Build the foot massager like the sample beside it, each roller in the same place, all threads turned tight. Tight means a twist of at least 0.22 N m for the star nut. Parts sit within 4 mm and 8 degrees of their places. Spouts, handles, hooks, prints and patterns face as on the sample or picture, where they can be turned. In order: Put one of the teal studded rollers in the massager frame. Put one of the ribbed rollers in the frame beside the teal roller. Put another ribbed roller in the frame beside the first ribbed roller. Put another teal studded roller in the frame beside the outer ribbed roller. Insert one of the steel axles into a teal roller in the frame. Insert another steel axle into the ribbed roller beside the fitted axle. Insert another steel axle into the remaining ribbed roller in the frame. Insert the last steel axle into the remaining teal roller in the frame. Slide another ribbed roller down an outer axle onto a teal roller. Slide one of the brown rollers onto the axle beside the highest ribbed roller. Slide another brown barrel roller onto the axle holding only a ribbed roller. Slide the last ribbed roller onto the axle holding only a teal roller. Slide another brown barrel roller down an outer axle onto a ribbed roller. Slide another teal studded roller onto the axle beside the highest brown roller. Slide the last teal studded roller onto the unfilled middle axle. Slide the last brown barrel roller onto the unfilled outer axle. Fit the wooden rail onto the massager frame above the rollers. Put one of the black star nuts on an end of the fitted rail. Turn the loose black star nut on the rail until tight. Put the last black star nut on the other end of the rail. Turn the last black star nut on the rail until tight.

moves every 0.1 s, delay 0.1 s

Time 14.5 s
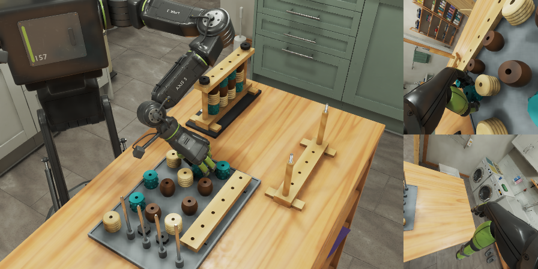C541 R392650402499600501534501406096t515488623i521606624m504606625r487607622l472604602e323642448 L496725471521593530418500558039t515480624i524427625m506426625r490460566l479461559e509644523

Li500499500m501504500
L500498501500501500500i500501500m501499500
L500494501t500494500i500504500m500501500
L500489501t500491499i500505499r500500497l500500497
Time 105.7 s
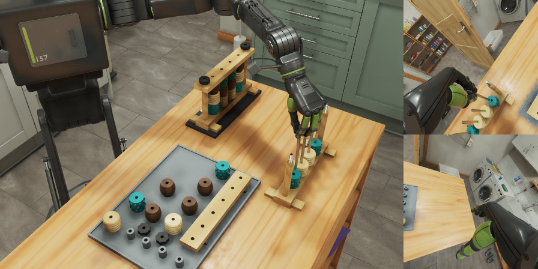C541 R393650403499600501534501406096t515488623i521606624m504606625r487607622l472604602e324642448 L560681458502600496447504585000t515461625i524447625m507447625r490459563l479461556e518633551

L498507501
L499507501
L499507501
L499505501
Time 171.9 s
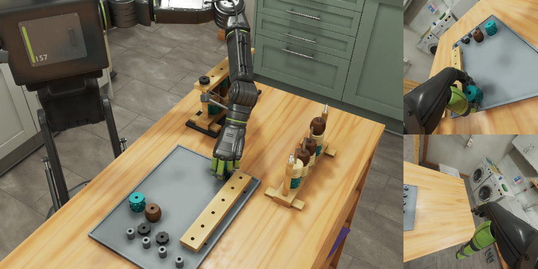C541 R393650403499600501534501406096t515488623i521606624m504606625r487607622l472604602e323642448 L513724469500600500538500592038t515483625i524430626m506430626r490460566l478461560e520648560

Lt500497500i499501500m500502499
Lt501491498i499502499m500504498r500500499l500500499
Lt501488498i499503499m500505498r500500497l501500497
L498495500i499504499
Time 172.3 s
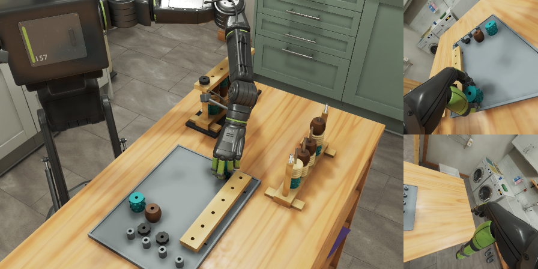C541 R393650403499600501534501406096t515488623i521606624m504606625r487607622l472604602e323642448 L513724469500600500538500593037t515482625i524431626m506431626r490460566l478461560e520648560

L499489500i499506498m500507498r500500497l501499497
L499479501t500489498r500500497l501500497
L502471502500499500500i500506499r500500497l500500498
L511464502500496500500r500500497l500500498
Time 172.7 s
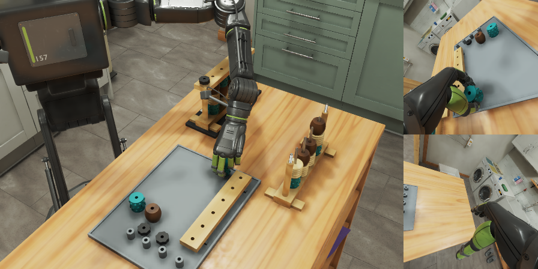C541 R393650402499600501534501406096t515488623i521606624m504606625r487607622l472604602e323642448 L513719469500600500537500593035t515482624i524431625m506431625r490460561l479461555e520646562

L521461503500492500500
L532462504500487500500i499505499r500499497l500499498
L538466506500483500500e499491508
L542468506500481500500t500488498l500499498
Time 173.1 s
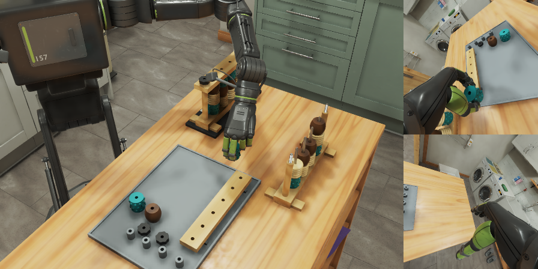C541 R393650403499600501534501406096t515488623i521606624m504606625r487607622l472604602e323642448 L522705470500600500527500596035t515482624i524431625m506431625r490460559l479460553e520644566

L543470506500481499500r500499499
L544473506500481499500t500487498l500499499
L544473506500481500500i499506499r499499499l500499499
L545474506501482500500t501486498r499499499
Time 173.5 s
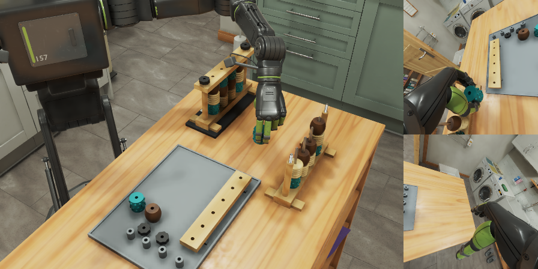C541 R393650403499600501534501406096t515488623i521606624m504606625r487607622l472604602e323642448 L544692473500600499495501600035t515482624i524431625m506431625r490459557l478459552e519641568

L545474506500482499500m500507498r499499499
L543475506500483499500t501485498r500498499e499491488
L540476506500485499500i499507498e499488484
L534480505500490499500r500499500
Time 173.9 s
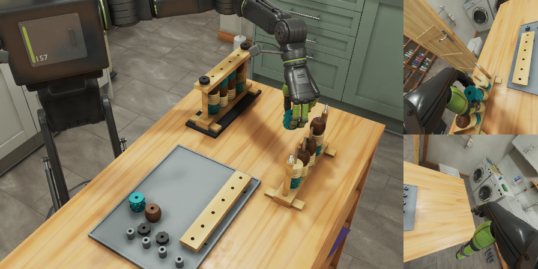C541 R393650403499600501534501406096t515488623i521606624m504606625r487607622l472604602e323642448 L561683475499600499472500596035t515481624i524431626m507431626r490458556l478458551e519639565

L527484504500495499500
L518488502500498500500
L510492502
hold
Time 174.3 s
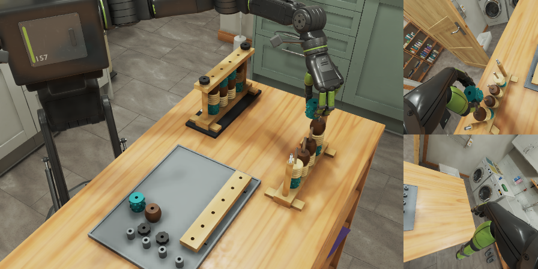C541 R393650403499600501534501406096t515488623i521606624m504606625r487607622l472604602e323642448 L573676477499600499463500593035t515481625i524431625m507431626r490457556l478458551e519636558

L499498501500500499500
hold
hold
L498502501
